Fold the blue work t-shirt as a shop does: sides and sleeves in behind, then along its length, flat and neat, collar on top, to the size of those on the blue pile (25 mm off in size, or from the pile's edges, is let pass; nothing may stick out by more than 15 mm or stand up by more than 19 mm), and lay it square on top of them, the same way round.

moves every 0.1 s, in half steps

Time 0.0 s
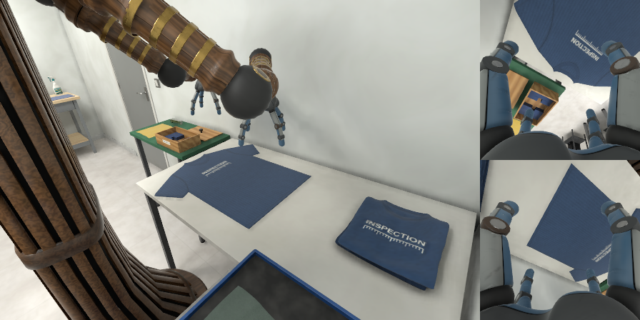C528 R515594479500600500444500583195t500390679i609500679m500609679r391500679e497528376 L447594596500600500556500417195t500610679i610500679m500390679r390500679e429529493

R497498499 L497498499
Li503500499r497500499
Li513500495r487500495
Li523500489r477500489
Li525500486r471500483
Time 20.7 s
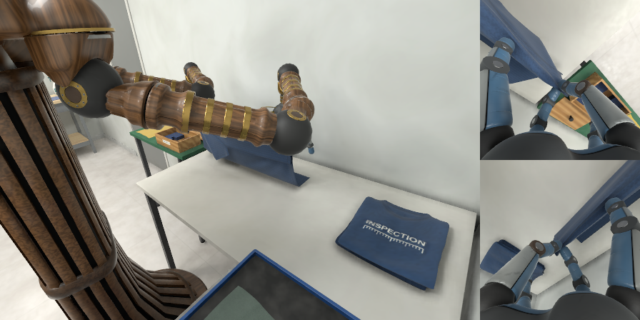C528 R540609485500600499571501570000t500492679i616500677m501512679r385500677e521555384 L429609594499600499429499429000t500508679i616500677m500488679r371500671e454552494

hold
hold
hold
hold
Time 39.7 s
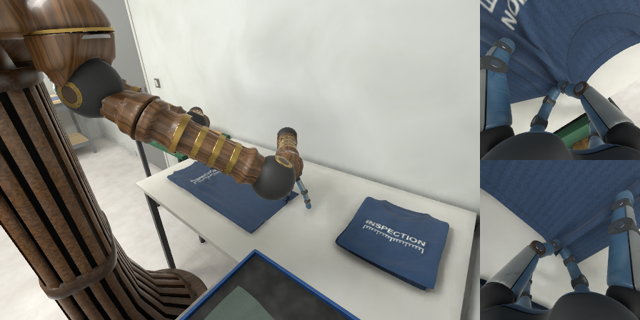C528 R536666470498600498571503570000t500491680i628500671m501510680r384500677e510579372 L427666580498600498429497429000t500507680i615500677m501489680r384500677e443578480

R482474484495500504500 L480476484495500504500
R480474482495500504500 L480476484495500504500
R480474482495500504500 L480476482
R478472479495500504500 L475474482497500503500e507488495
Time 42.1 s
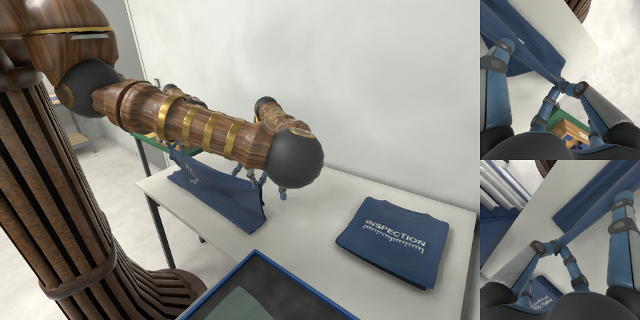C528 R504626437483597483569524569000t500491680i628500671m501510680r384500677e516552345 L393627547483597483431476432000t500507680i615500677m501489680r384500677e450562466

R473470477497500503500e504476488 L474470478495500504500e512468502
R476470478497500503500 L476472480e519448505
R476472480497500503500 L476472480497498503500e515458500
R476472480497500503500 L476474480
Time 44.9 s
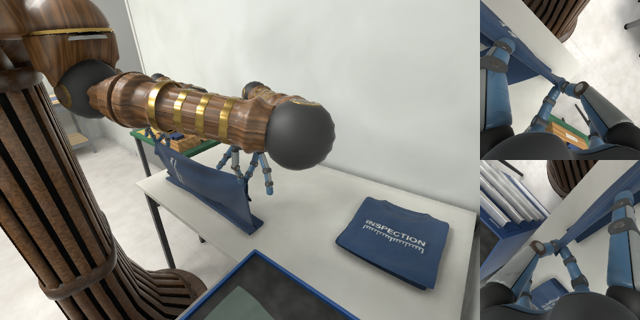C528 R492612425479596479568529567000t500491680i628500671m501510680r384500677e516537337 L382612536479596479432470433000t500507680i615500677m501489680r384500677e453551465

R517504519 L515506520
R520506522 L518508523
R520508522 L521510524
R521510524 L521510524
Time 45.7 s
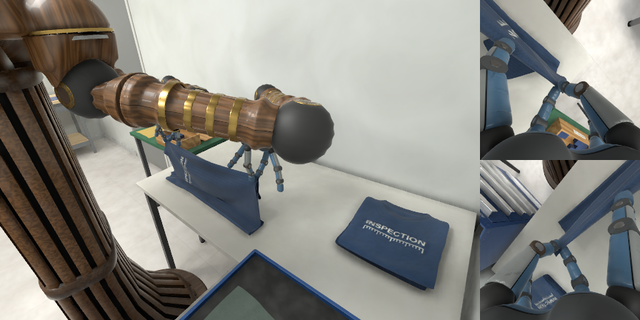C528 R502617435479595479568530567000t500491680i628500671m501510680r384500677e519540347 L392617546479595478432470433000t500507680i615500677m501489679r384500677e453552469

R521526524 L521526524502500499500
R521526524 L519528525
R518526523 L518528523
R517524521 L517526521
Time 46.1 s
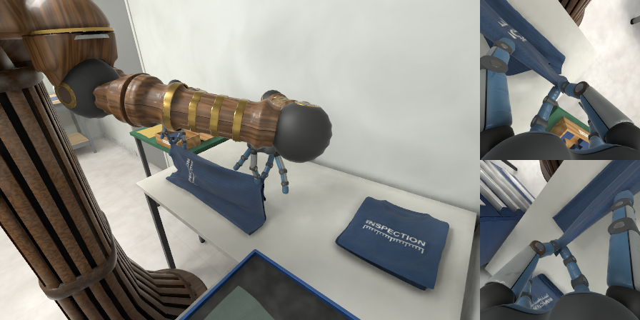C528 R507623441479595479568530567000t500491680i628500671m501510680r384500677e520543352 L397623551479595479433470433000t500507680i615500677m501489679r384500677e453555471

R517524519 L517526521
R517524519 L515524520
R514522518 L514522518
R513518516 L513520516e500502511
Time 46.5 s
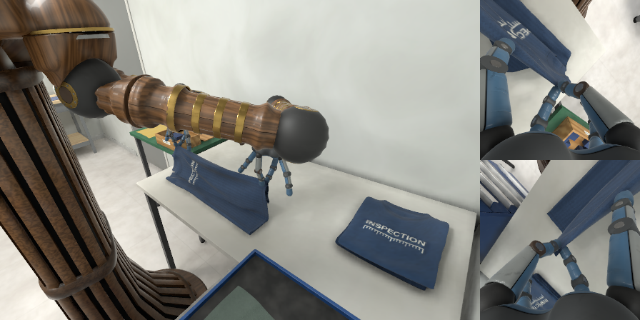C528 R511628444479595479568530567000t500491680i628500671m501510680r384500677e521546357 L401628555479595479433470433000t500507680i615500677m501489679r384500677e452557473

R510516513 L510518513e500500511
R506514510 L506516510
R502506506 L502508506
R499500503
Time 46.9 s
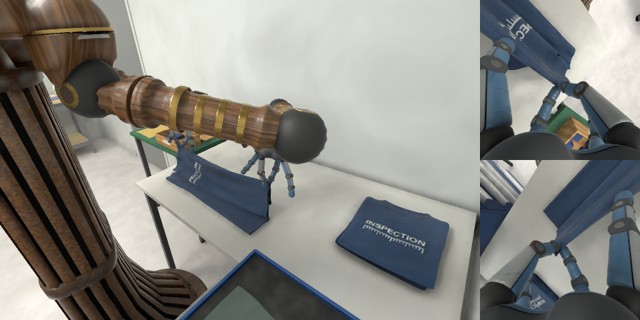C528 R514632447479595479568530567000t500491680i628500671m501510680r384500677e521547359 L404632558479595479433470432000t500507680i615500677m501489679r384500677e452557475

R498498501
hold
L496500502
hold
hold
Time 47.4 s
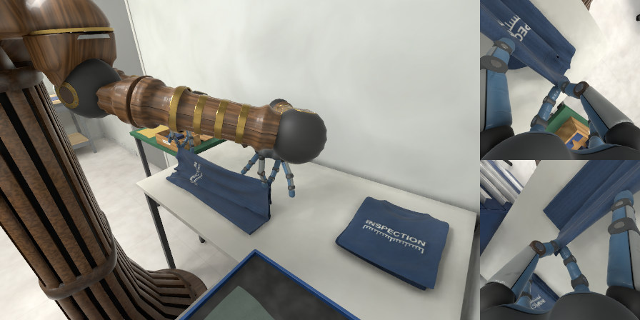C528 R514632447479596479568529567000t500491680i628500671m501510680r384500677e521547359 L404632558479596479432471432000t500507680i615500677m501489679r384500677e452557475

hold
hold
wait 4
R502504506 L502506506
R508512510 L506514510
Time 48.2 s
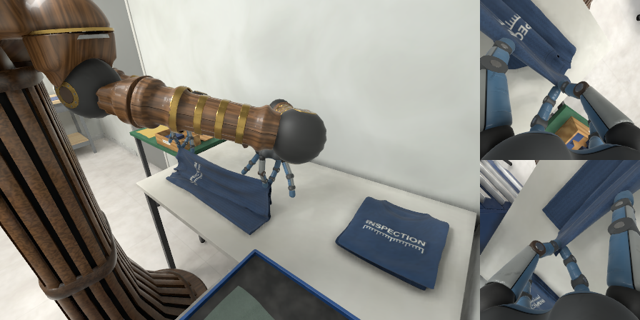C528 R515633448479596479568529567000t500491680i628500671m501510680r384500677e521548360 L404633558479596479432471432000t500507680i615500677m501489679r384500677e452557475

R511518515e503504523 L511520515
R514520518 L514522518
R514522518 L517524519
R516526517 L517526519
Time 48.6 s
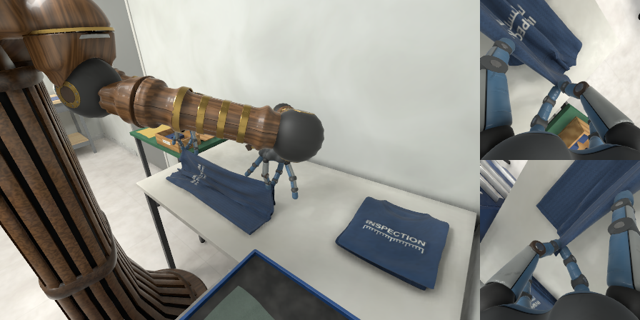C528 R518638451479595479568530567000t500491680i628500671m501510680r384500677e521549364 L408638562479595479432470433000t500507680i615500677m501489679r384500677e452559477

R517528519 L515528520
R517528521 L516530522
R518530523 L517532521
R518532523 L520534522
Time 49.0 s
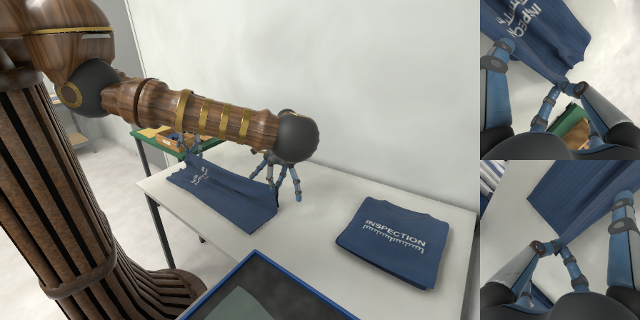C528 R522644455479595479568530567000t500491680i628500671m501510680r384500677e521553370 L412644566479595479433470433000t500507680i615500677m501489679r384500677e451562481

R520532522 L520534522e497508523
R520532522e499512535 L518534523e497506523
R520532522e498510538 L517534521
R518532523 L517534521
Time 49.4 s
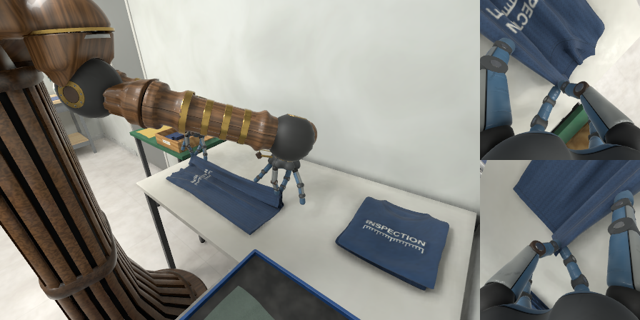C528 R528653461479595479567530567000t500491680i628500671m501510680r384500677e521556377 L417653571479595479433470433000t500507680i615500677m501489679r384500677e450564485

R517532519 L517534521
R517532519 L517532521
R515530520 L517530519
R514528518 L514530518
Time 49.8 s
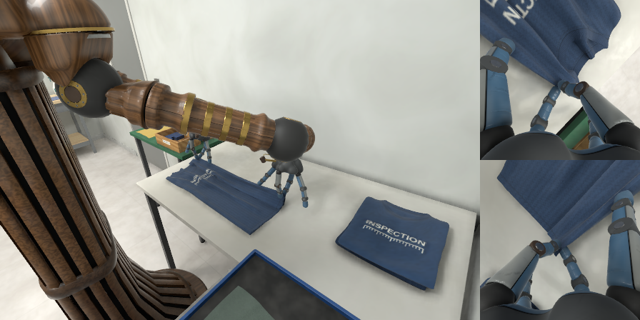C528 R532660465479595479568530567000t500491680i628500671m501510680r384500677e520560384 L421660575479595479433470433000t500507680i615500677m501489679r384500677e448567490

R512526514 L511528517
R511524515 L510524513
R510520513 L509520511
R508516510 L508518510
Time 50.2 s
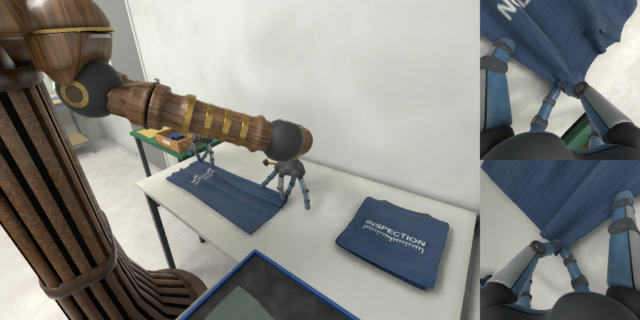C528 R535666468479595479568530567000t500491680i628500671m501510680r384500677e518562389 L425666579479595479433470432000t500507680i615500677m501489679r384500677e447570493

L504510505
hold
R497498499
hold
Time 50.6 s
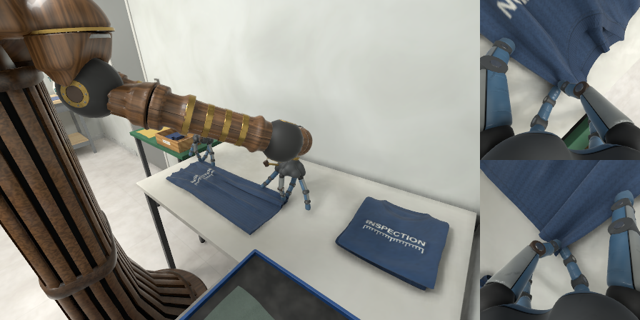C528 R536667468479596479568530567000t500491680i628500671m501510680r384500677e518563390 L425667579479596479432470432000t500507680i615500677m501489679r384500677e446570494

L498500501
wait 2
R491490495e504492500 L491490495e503492503
R486480488 L486482488
R485474485 L483476485
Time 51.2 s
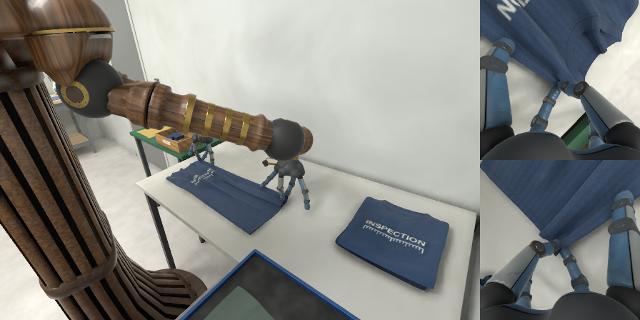C528 R534665467479596479568529567000t500491680i628500671m501510680r384500677e519561388 L424665578479596479432471432000t500507680i615500677m501489679r384500677e447569493

R482472484 L482474484
R482472484 L482472484
R480470482 L480470482
R479466481 L479468481
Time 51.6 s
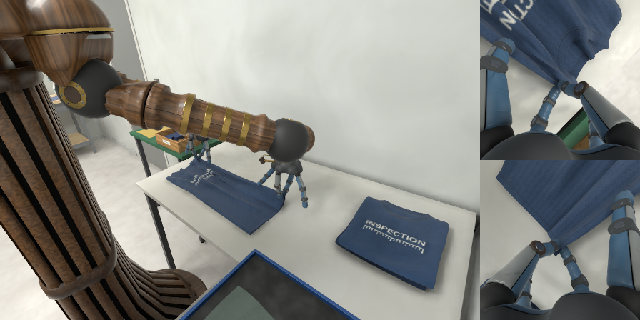C528 R531659464480596479568529568000t500491680i628500671m501510680r384500677e520559382 L420659574480596480432471432000t500507680i615500677m501489679r384500677e448567488

R478464479 L478466479
R476464480e506482478 L476464480e507484486
R474462478e506480478 L476464478e508482488
R475460476e503484477 L476462478
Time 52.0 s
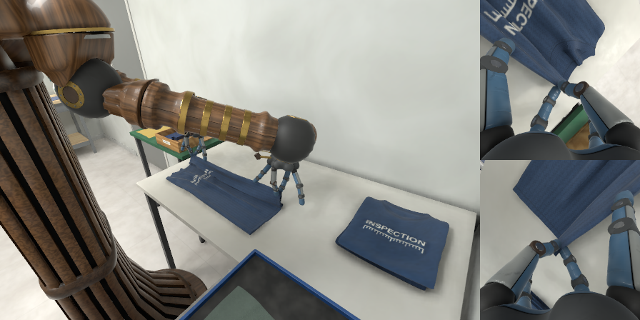C528 R527652460480596479568529568000t500491680i628500671m501510680r384500677e521555374 L416653570480596480432471432000t500507680i615500677m501489679r384500677e450564484

R475460476e503486475 L473462477
R472460475e503484477 L473460477
R470458476 L472460475499500503500
R472456475499500503500 L472458475497500503500
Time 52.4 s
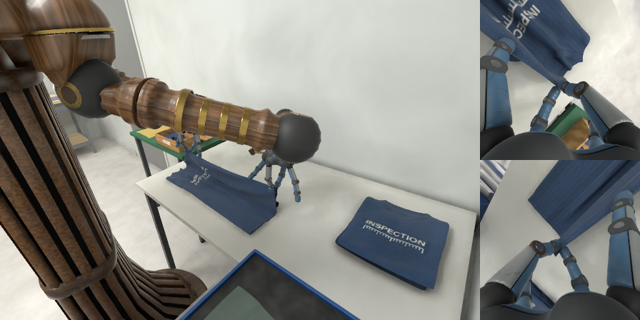C528 R520643453480596479568529568000t500491680i628500671m501510680r384500677e521551367 L410643564479596480432471432000t500507680i615500677m501489679r384500677e451561479

R472456475497500503500 L472458475
R472456475 L470458476496500502500
R472456475497500503500 L470458474
R471456473e502478484 L472458475497500503500
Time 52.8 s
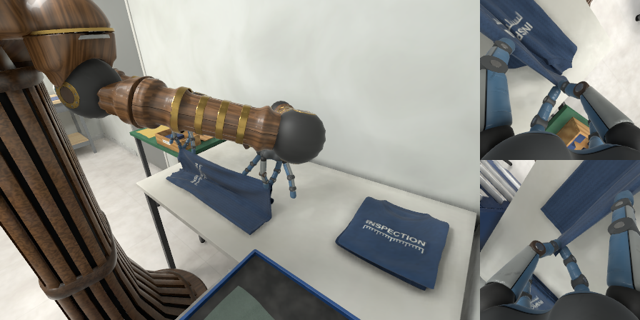C528 R515634448479595479568530567000t500491680i628500671m501510680r384500677e521548360 L405635559478595478433469433000t500507680i615500677m501489679r384500677e452558475

R470456474497500503500 L471456473
R471456473495500504500 L472456475497500503500
R472454475 L472458475495500504500e507480495
R473456477496500502500 L473458477
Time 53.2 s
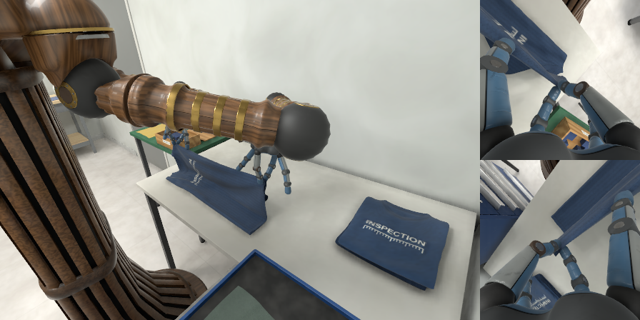C528 R509624442477595477567533567000t500491680i628500671m501510680r384500677e521543355 L399624553476594477433467433000t500507680i615500677m501489679r384500677e453555472

R473456477497500503500 L473458477496500502500
R476456478497502503500 L474458478497500503500
R476458478497500503500e501474487 L476458480497500503500
R476460480495500504500e506452493 L476460480497500503500e510460498
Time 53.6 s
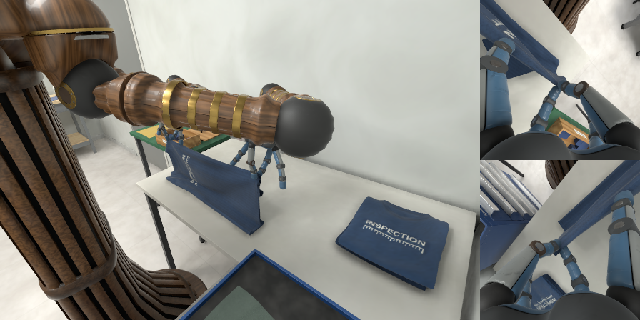C528 R504614437476594476567535566000t500491680i628500671m501510680r384500677e521538350 L394615547475594475434465434000t500507680i615500677m501489679r384500677e454551471

R477460481e507438497 L476462480497500503500e514436503
R477460481497500503500e504452494 L477462481497500503500e509452501
R480462482497500503500 L478464483497500503500e504476498
R482464482497500503500 L480466482497500503500
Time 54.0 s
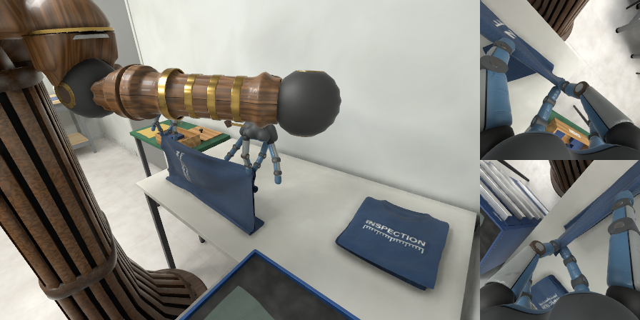C528 R499606433474593474566537565000t500491680i628500671m501510680r384500677e521528348 L389606543473593474434463435000t500507680i615500677m501489679r384500677e456541470

R482466484497500503500 L482468484497500503500
R481468486497500503500 L483470485497500503500
R484470487 L484472487496500502500
R485474489496500502500e501472497 L485474489496500502500
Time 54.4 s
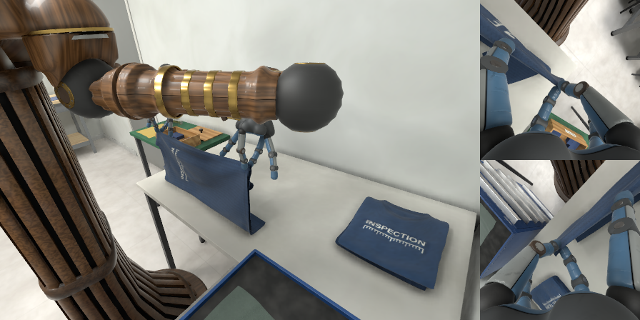C528 R496599429472592472565539565000t500491680i628500671m501510680r384500677e520525345 L386600540472592472435461435000t500507680i615500677m501489679r384500677e457538469

R487478490e503466501 L485478491
R491486495e501478502 L490488496
hold
hold
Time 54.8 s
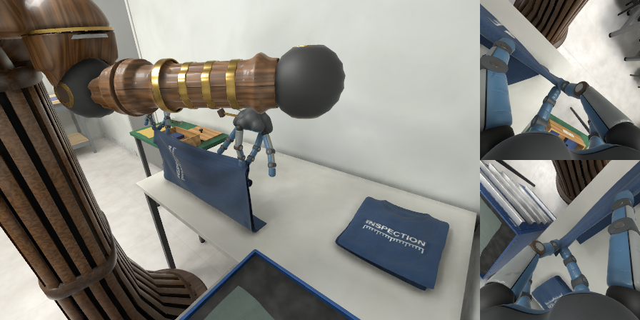C528 R494597428472592471565540564000t500491680i628500671m501510680r384500677e520519345 L384597538471591471435460436000t500507680i615500677m500489679r384500677e457537470

hold
hold
R496496500
hold
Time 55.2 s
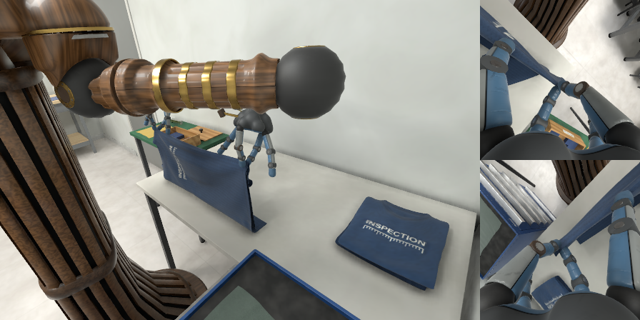C528 R494597428472591471565540564000t500491680i628500671m501510680r384500677e520519345 L384597538471591471435459436000t500507680i615500677m501489679r384500677e457537470

hold
hold
hold
hold
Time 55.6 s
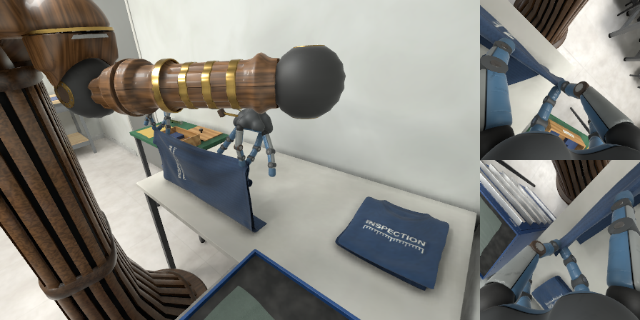C528 R494596428472591471565540564000t500491680i628500671m501510680r384500677e520519345 L384597538471591471435459436000t500507680i615500677m501489679r384500677e457537470

hold
hold
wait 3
R492502497499500503500 L492504497498500501500
R488508492 L488508492497500503500
